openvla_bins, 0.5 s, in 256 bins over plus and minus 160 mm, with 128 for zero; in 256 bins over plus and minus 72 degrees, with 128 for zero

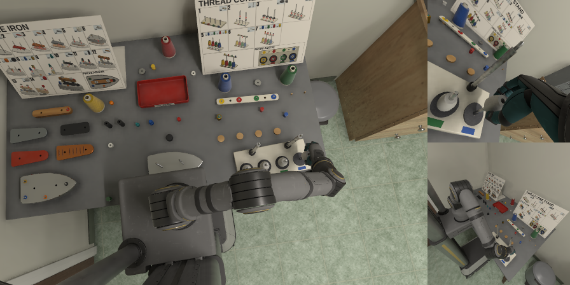R 329 45 999, 0 20 98, 15 -97 20, 27, tips 12 18 104, 18 58 106, 3 57 105. Base. Camera 1095, 0 -20 -98

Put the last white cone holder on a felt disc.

127 130 135 128 128 128 38 128 128 128 128 128 128 128 128 128 128 128 128
